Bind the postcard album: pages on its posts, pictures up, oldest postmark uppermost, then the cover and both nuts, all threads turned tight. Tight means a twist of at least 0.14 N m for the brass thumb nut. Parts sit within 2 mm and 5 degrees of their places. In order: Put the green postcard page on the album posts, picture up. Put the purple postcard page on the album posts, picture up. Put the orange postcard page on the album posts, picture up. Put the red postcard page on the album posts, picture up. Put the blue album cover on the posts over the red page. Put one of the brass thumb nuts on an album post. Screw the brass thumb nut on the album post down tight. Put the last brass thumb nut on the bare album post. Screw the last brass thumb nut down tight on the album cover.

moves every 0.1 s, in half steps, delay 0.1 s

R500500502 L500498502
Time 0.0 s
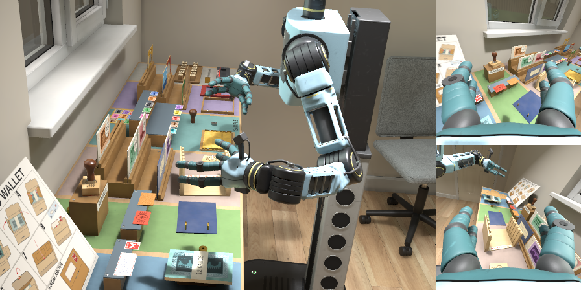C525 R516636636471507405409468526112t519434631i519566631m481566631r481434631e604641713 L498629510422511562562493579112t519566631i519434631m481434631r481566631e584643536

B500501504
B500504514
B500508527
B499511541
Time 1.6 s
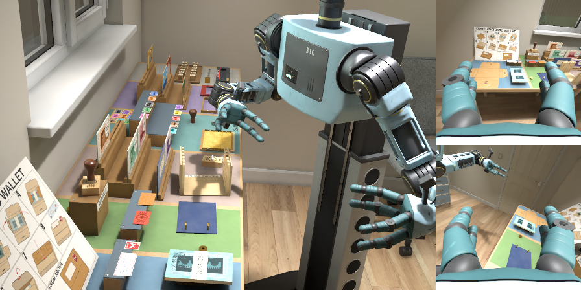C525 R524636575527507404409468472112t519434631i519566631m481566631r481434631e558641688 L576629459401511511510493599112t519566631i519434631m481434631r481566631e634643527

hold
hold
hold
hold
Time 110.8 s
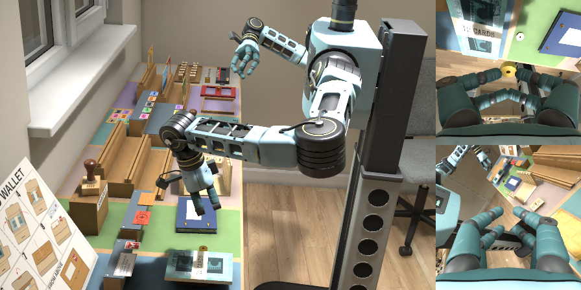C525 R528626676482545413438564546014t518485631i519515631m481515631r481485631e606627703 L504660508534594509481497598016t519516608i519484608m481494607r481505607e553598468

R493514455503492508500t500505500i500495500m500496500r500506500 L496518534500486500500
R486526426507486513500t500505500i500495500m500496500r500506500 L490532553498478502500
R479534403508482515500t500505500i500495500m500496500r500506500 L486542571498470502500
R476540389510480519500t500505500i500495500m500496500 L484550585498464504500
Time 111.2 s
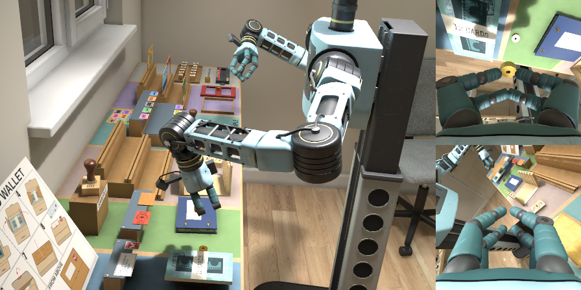C525 R527628670484546413434561544003t518491631i519509631m481511631r481491631e606628702 L503663512533594511475497597016t519516608i519484608m481494607r481505607e551603470

R476542378512478521500i500496500m500496500 L483556595498460504500
R476544374512478521500m500495501 L483558599496458504500
R474544372512478521500t500504498i500495497m500496498r500506497 L483558599496458502500
R474544372512478521500t500505498i500493497m500495498 L486558587498462502500
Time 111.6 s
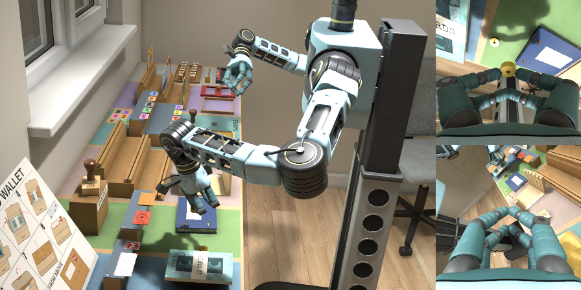C525 R522635650490550414423551539000t518494632i519507632m481508632r481494632e601630702 L500672527529594516455499589016t519516608i519484608m481494607r481505607e547615476

R474544372511478523500i500494497r500506497 L488558571498470504500
R474544372511478523500t500505498i500493497r500506497 L493554543500480504500
R474544372511478523500m500495498 L498546522
R475542370511478523500t500504498e418546442 L501532506
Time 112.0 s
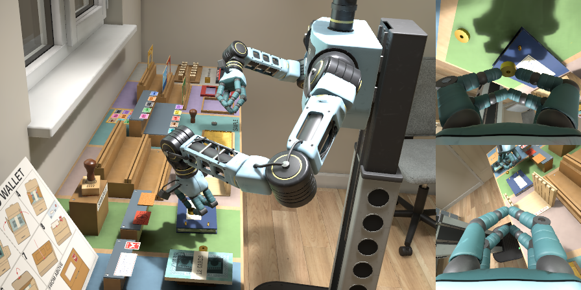C525 R517643630495555417413539531000t518495632i519507631m481507631r481495631e589634700 L497682540525595519439500579016t519516608i519484608m481494607r481505607e544624483

R475542370511478523500r500506498
R475544370511478523500i500494498
R474544372511478523500i500494497 L502502500
R474544372512478521500t500503498m500496497r500505497
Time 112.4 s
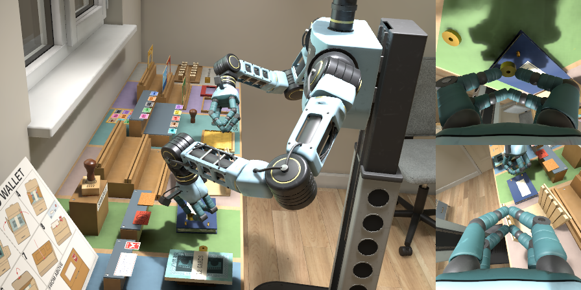C525 R512651608498560420406526521000t518495631i519507631m481507631r481495631e576641690 L497686541524595520438499578016t519516608i519484608m481494607r481505607e545626484

R474544372512478521500
R475544370512478521500i500495498m500496498
R476544372513478524500i500495498r500505498
R476546376511478523500
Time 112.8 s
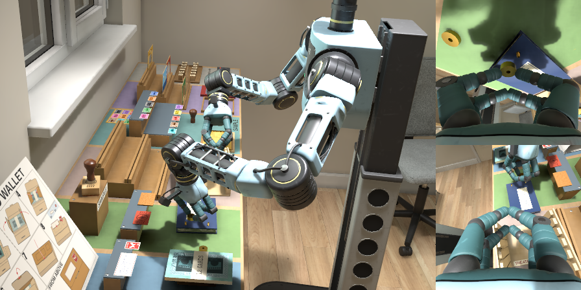C525 R508658590501564423402515511000t518494631i519506631m481508631r481495631e563645676 L497686541524595520438499578016t519516608i519484608m481494607r481505607e545626484

R479552385512480521500t500503499
R483562416508484515500r500504498
R490570447505490511500i500496498m500496498
R497570475
